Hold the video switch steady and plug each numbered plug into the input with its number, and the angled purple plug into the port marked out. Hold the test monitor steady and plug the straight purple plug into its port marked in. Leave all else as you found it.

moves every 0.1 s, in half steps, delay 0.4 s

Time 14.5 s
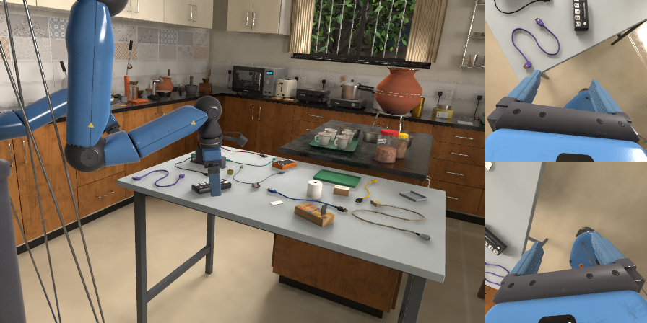C517 R491602507513598512511511401094e417568464 L408594571550583524542501409094e326569501

hold
R503500511 L488502504502504504500
R505498529 L469504509506508509500
R510498548499500502500 L443508516512516515500
R513498567 L419512525517524522500
R515498563 L401516531520530529500
R515500544501500498500 L389518535520534533500
R510502525 L382516535518536535500
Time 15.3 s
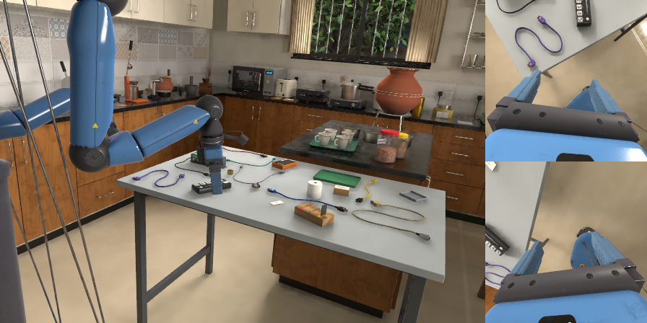C517 R492602512512599512511511401094e419568465 L403595573547584525538506408094e326569500

R505500510 L382516535518538535496
L380518534517540537500
L380518534515540537500
L383516534511540535500
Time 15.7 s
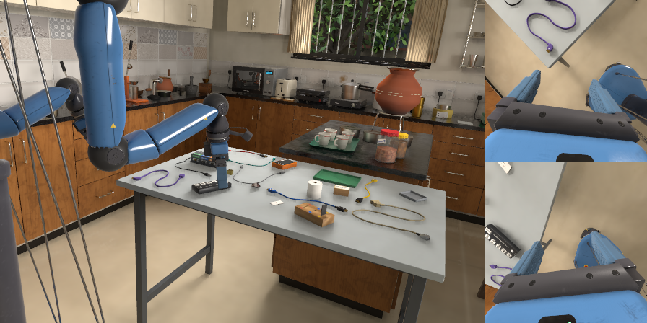C517 R496602524513599512511510401094e428569470 L380598580534590528511526404094e323569497

L382516535510540534500
L381518537508540533500
L382518535508538533500
L382516535507538530500
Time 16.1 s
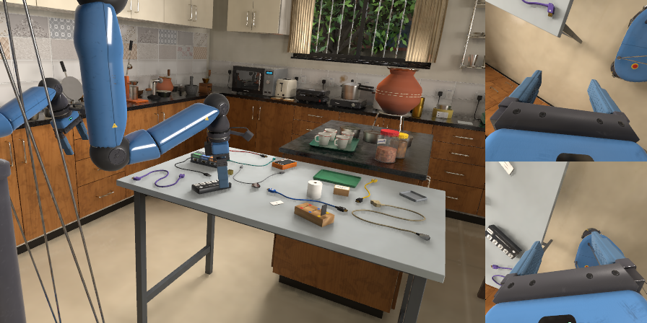C517 R496602524513598512511511401094e428569471 L354602588519593531474535410090e323569495

L382516535505536526500
L383516534503532525500
L385516535501530524500
L384516536501528522500
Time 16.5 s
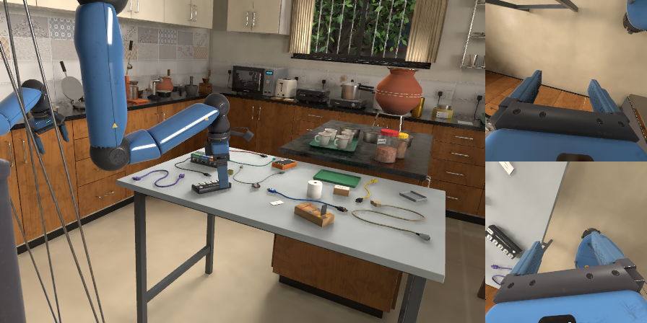C517 R496603524513598512511511401094e428569470 L328606595506594533440530426090e323569498

L384516536500526519500
L385516535501524517500
L385516535501522514500
L385516537501520514500
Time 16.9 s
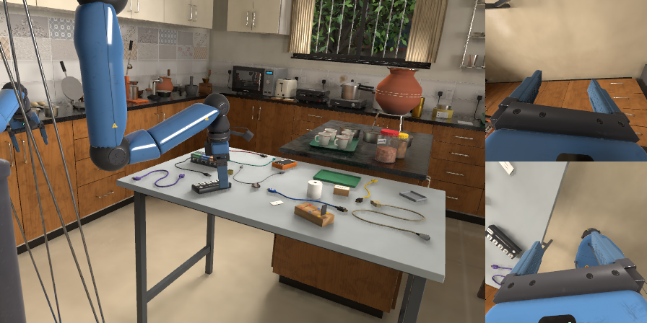C517 R496602524513598512511511401094e428569470 L302610603498594534419518444090e322568505

L385514537502516513500
L392512534501514510500
L404512530499512509500
L424510524500510507500
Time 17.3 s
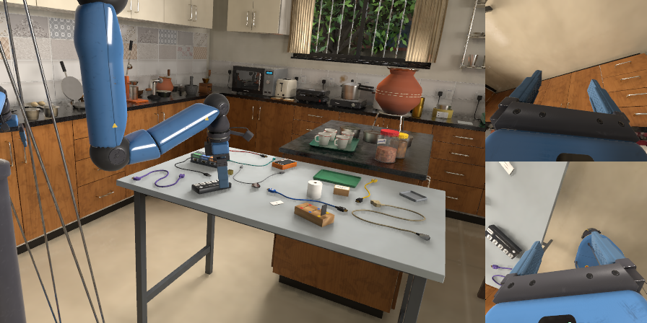C517 R496602524513598512511511401094e428569470 L276614611493594535409508460090e315566517

L447504517501506506500
L470500510
L488500504501500503500
hold
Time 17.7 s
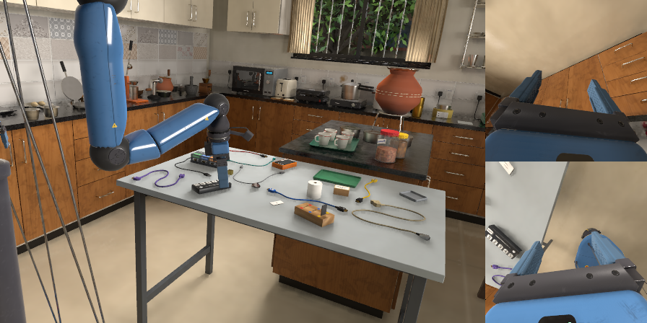C517 R496602524513598512511511401094e428569470 L254617617491593535405502470090e304561529

hold
hold
B501500499
B503499496
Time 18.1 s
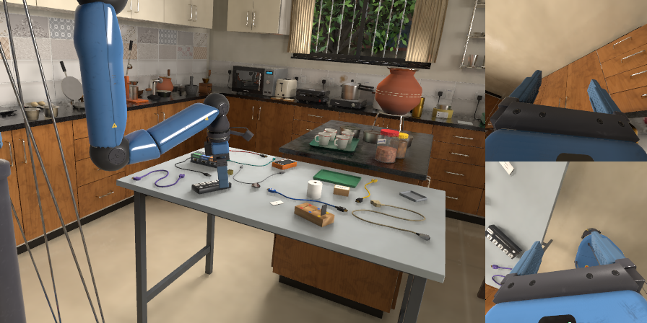C517 R496602524513598512511511401094e428569470 L248618619489593536404500472090e299558533

B506497492
B509495488
L503498502 B513494484
B516493480
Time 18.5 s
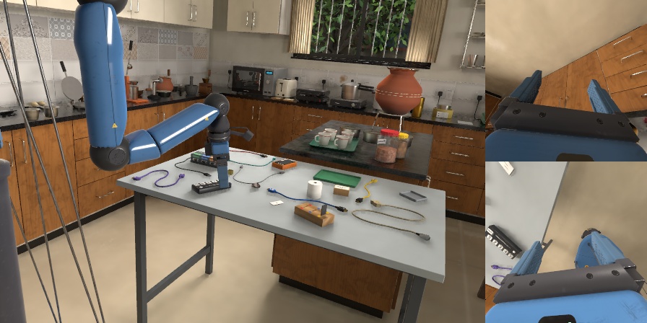C517 R496602524513598512511511401094e428569471 L248618620489593536404500472090e300558533

B518492476
B521490473
B523489469
B526488466
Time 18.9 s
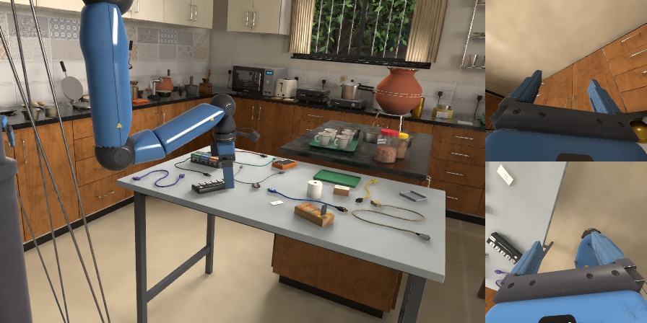C517 R502602523513598511506511401094e431569472 L259618629491593537403500476090e305558538

B528487463
B530485460
B532484458
B534484456
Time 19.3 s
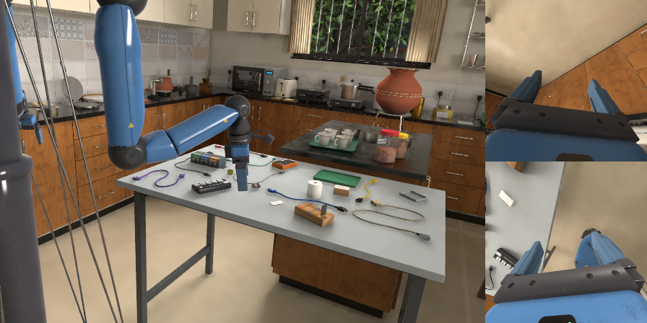C517 R513602519514598510498511401094e439569474 L281618646494593537401500485090e318558551

B535483453
B536482451
B538481450
B539481449
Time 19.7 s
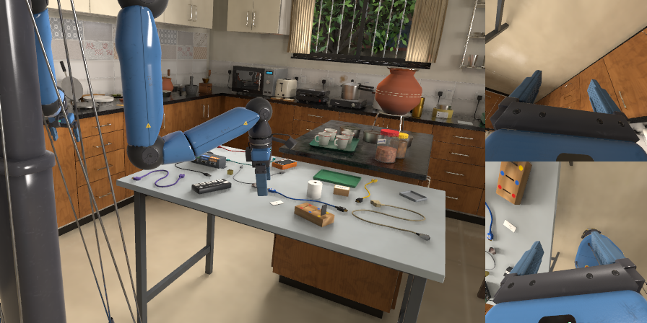C517 R530602512515598508485511402094e449569477 L315618667499593537400500498090e339558568

B539481448
B540481447
B540480447
B539480448
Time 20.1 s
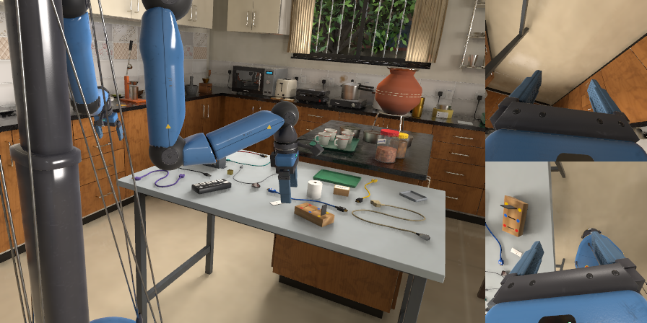C517 R548602500516598506470511405094e462569478 L359618687505593537401500513090e367558585

B539480448
B539481448
B538481449
B538482451
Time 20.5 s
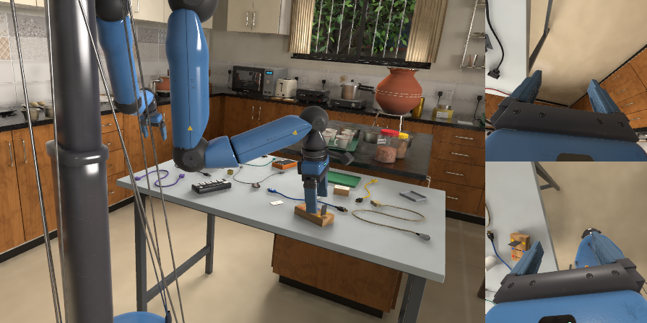C517 R565602485517598503455510411094e477569477 L409618701511593536404500529090e401558598

B537483452
B535483454
B533484457
B531485459
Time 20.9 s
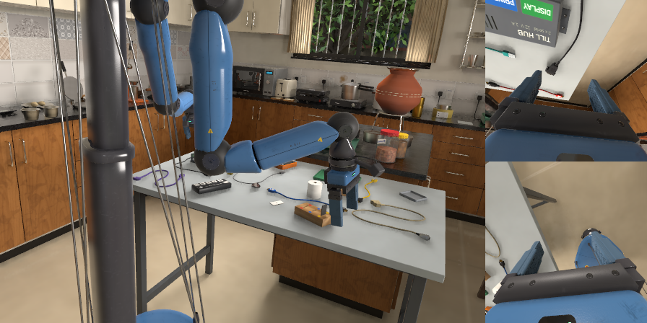C517 R579603468517598500441511420094e491569474 L460618705516593534410500544090e435558606

B529486461
B527487464
B525488467
B522489470
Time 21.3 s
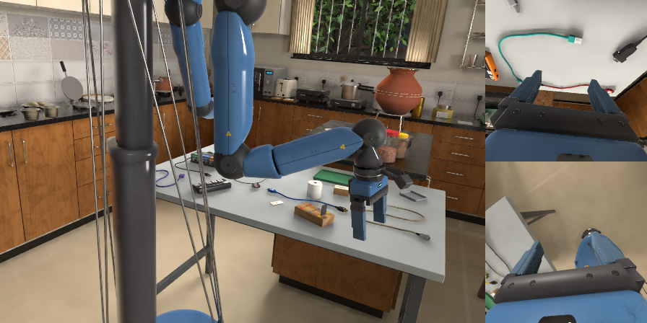C517 R589603451517599498431510429094e503569469 L505618703521593531417500556090e467558608

B520491474
B517492478
B514494482
B511495485
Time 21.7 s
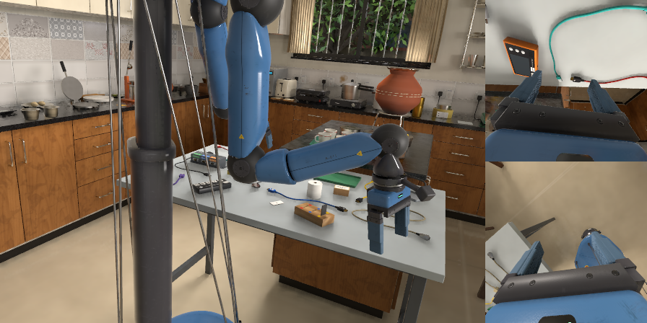C517 R595603437517598496423510437094e512569464 L539618696524593529424500565090e491558606

B509496489
B506497493
hold
hold
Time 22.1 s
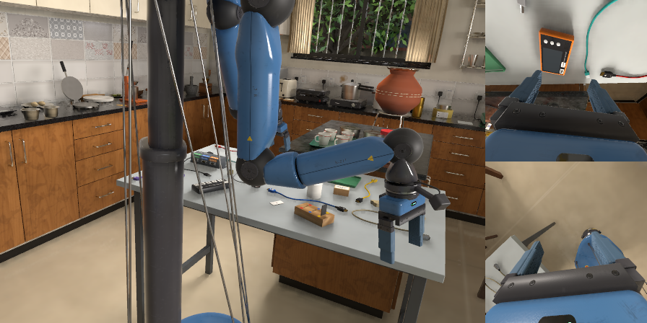C517 R598603428516599495419511442094e517569461 L558618691526593527428500570090e507558603

hold
hold
hold
hold
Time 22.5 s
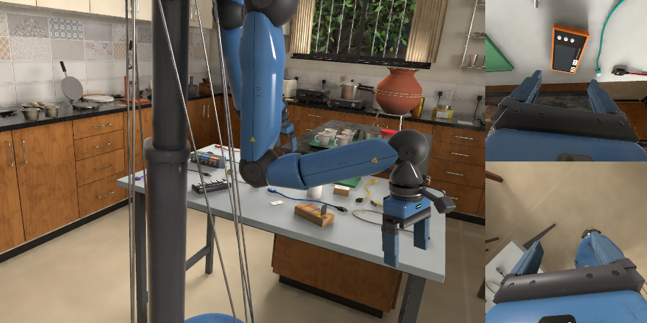C517 R599603426516599495418510443094e519569459 L564618689526593527430500571090e512558602

L503514495
L505528489500502500500
L505530489
L504526490
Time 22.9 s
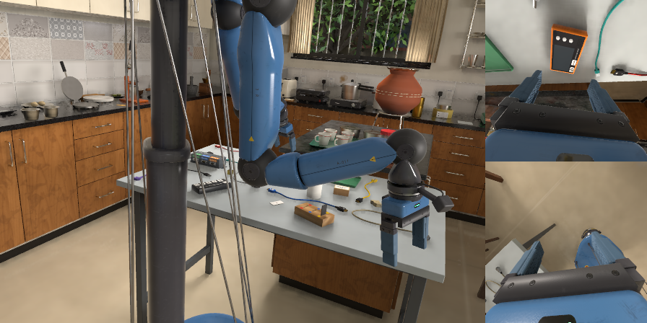C517 R598602426517598495418511443094e519569460 L563618689526593527430500571090e512558602

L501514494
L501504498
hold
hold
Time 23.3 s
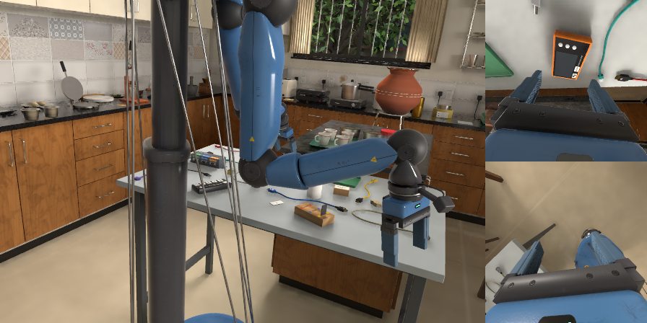C517 R598602426516598495418511443094e519569460 L564623687527593526430500572090e512559602

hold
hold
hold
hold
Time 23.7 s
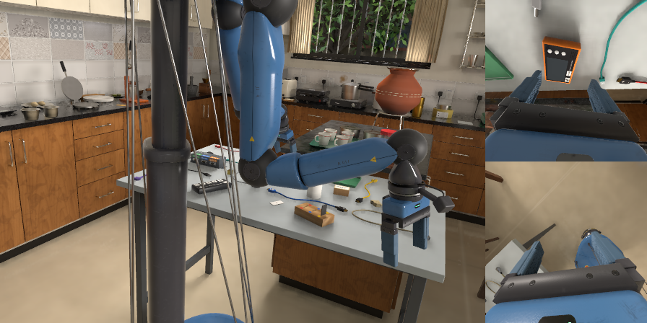C517 R598603426516598495418511443094e519569460 L565625687527593526430500572090e512559601

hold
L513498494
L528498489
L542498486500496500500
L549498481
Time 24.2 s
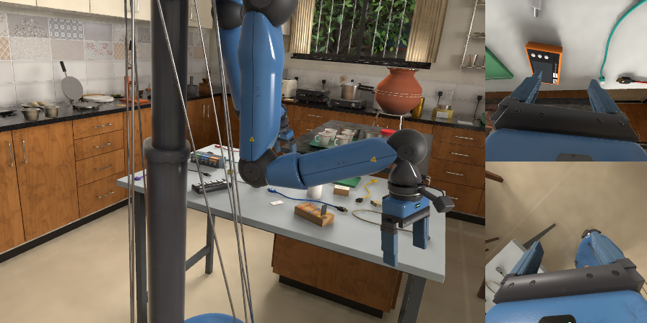C517 R598602426517598495418511443094e519569460 L565625687527593526430500572090e512559601

L543498484500496500500
L530498490
L515498495
L504498498
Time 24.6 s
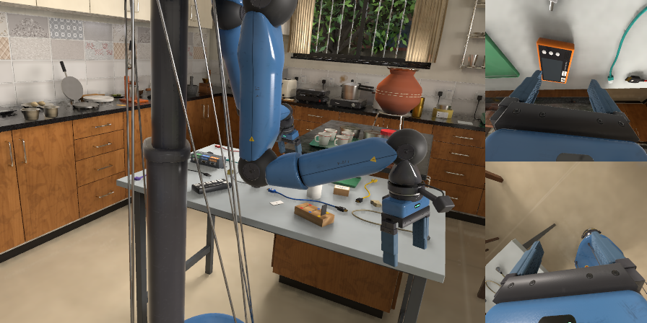C517 R598602426517598495418511443094e519569460 L572624684526593527429500570090e514558601

hold
hold
hold
hold
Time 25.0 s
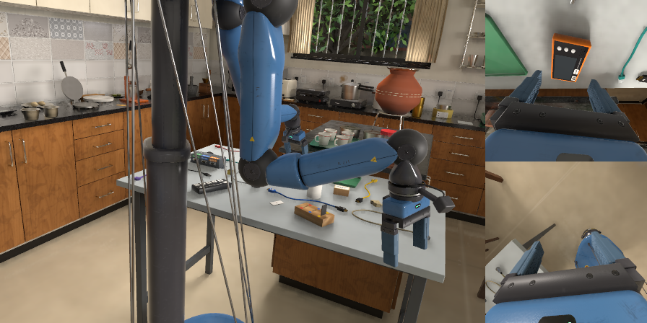C517 R598603426516598495418511443094e519569460 L577624682526593527428500569090e517558601

hold
L500514500
L500528500
L498536499498500499500
L499538497
L501534498
